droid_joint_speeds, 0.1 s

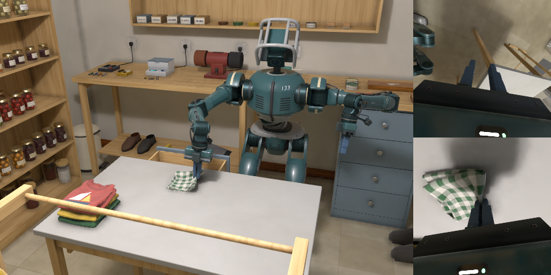R joints 84 20 -73 48 68 -92 21, 652 -223 842, 14 -8 -99, -7 99 -9, 4. L joints 96 82 -80 119 93 -88 -42, 410 350 923, 26 -8 -96, 95 19 24, 29. Torso joints 265. Base. Camera 1990 285 1661, -86 -30 -41, -32 95 -2

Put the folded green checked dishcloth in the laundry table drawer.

[0.09, 0.02, 0.07, -0.03, 0.06, -0.10, -0.04, 0.94, 0.00, 0.00, 0.00, 0.00, 0.00, 0.00, 0.00, 0.74, 0.000, 0.000, 0.000, 0.00]
